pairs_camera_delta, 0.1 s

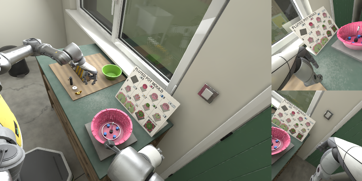R 16 264 513, -22 68 70, 77 -32 56, 104, tips 9 -10 133, 25 112 135, 6 113 135, -11 113 131. L -312 -50 965, -25 80 54, -92 -3 -39, 12, tips 15 -30 134, 17 -71 135, 7 -47 80, -11 -44 72. Base. Camera 867, 22 -68 -70

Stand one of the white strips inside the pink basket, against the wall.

R: position x=+0 y=+0 z=+0 rotation rx=-0.2 ry=+0.0 rz=-0.1 middle middle_x=+0 middle_y=+0 middle_z=+0 | L: position x=-31 y=-42 z=+36 rotation rx=+3.2 ry=-2.9 rz=-3.0 grip=+3 thumb thumb_x=+0 thumb_y=+2 thumb_z=+0 index index_x=+0 index_y=-2 index_z=+0 middle middle_x=+0 middle_y=+0 middle_z=-1 ring ring_x=+0 ring_y=+0 ring_z=+0 | base forward=+0 left=+0 turn_left=+0.0
